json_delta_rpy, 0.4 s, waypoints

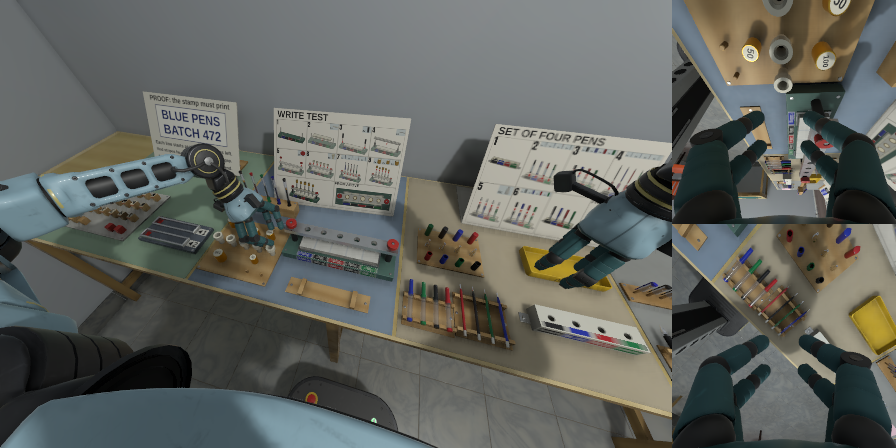R 391 -278 258, 0 0 -100, 76 -65 0, 30, tips 19 -23 131, 19 23 131, -19 24 131, -19 -23 131. L 423 277 109, -1 -45 -89, 100 -5 1, 39, tips 19 28 131, 19 -28 131, -19 -27 131, -19 27 131. Base. Head 15 50. Camera 127 20 568, 62 17 -77, 26 -97 0

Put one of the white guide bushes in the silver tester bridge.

{"right": {"position": {"x": 0.0, "y": -0.1, "z": 0.0}, "rotation": {"roll": -0.1, "pitch": 0.0, "yaw": 0.0}, "thumb": {"thumb_x": 0.1, "thumb_y": -0.6, "thumb_z": 0.6}, "index": {"index_x": 0.0, "index_y": 0.6, "index_z": -0.1}, "middle": {"middle_x": 0.0, "middle_y": -0.4, "middle_z": -0.1}, "ring": {"ring_x": 0.0, "ring_y": 0.3, "ring_z": -0.1}}, "left": {"position": {"x": 2.9, "y": 2.8, "z": -27.8}, "rotation": {"roll": -3.3, "pitch": 0.5, "yaw": 17.5}, "thumb": {"thumb_x": -0.1, "thumb_y": 0.7, "thumb_z": -0.1}, "index": {"index_x": 0.0, "index_y": 0.0, "index_z": -0.1}, "middle": {"middle_x": 0.0, "middle_y": -0.5, "middle_z": 0.0}, "ring": {"ring_x": 0.0, "ring_y": 0.2, "ring_z": 0.0}}, "head": {"pan": 0.0, "tilt": -0.1}}
